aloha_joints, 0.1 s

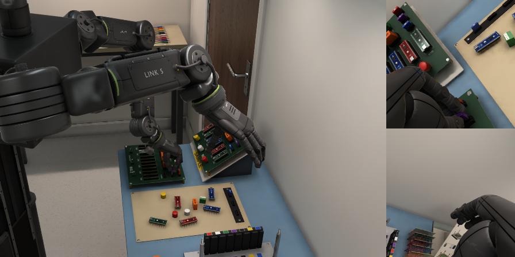R joints 122 34 -112 104 79 -67 73, 560 -100 502, 0 0 -100, 100 0 0, 81, tips 13 -10 103, 18 89 104, 3 90 105, -11 90 102, -24 88 86. L joints 41 71 -114 108 -15 -55 134, 298 384 53, 0 0 -100, -88 -47 0, 0, tips 12 -32 104, 22 -43 106, 5 -45 105, -8 -35 48, -18 -34 44. Torso joints 921. Base. Camera 640 -829 1020, -19 82 -54, 97 24 3
[0.721, 1.246, -1.991, 1.887, -0.270, -0.955, 2.333, 0.00, 0.012, -0.032, 0.104, 0.022, -0.043, 0.106, 0.005, -0.045, 0.105, -0.008, -0.035, 0.048, -0.018, -0.034, 0.044, 2.129, 0.593, -1.958, 1.814, 1.383, -1.170, 1.274, 1.00, 0.013, -0.010, 0.103, 0.018, 0.089, 0.104, 0.003, 0.090, 0.105, -0.011, 0.090, 0.102, -0.024, 0.088, 0.086, 0.921, 0.000, 0.000, 0.000]

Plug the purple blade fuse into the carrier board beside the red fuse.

[0.711, 1.231, -1.975, 1.889, -0.216, -1.005, 2.365, 0.01, 0.015, -0.052, 0.096, 0.017, -0.031, 0.101, 0.004, -0.037, 0.101, -0.008, -0.035, 0.047, -0.018, -0.034, 0.044, 2.129, 0.593, -1.958, 1.814, 1.383, -1.170, 1.273, 1.00, 0.013, -0.010, 0.103, 0.018, 0.089, 0.104, 0.003, 0.090, 0.105, -0.011, 0.090, 0.102, -0.024, 0.088, 0.086, 0.921, 0.000, 0.000, 0.000]
